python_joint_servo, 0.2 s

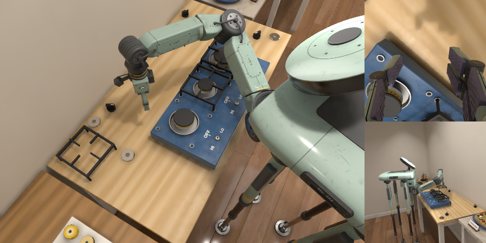R joints 24 114 -74 103 -62 99 21, 597 248 140, -2 -1 -100, 90 -44 -1, 68. Torso joints 604. Base. Camera 59 518 983, 38 -32 -87, -65 -76 0
arm.servo_j([0.416, 1.991, -1.299, 1.800, -1.080, 1.724, 0.369])
arm.gripper.move(0.068)
torso.move(0.604)
base.move(0.000, 0.000, 0.000)

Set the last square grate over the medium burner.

arm.servo_j([0.243, 1.977, -1.374, 1.678, -1.135, 1.708, 0.603])
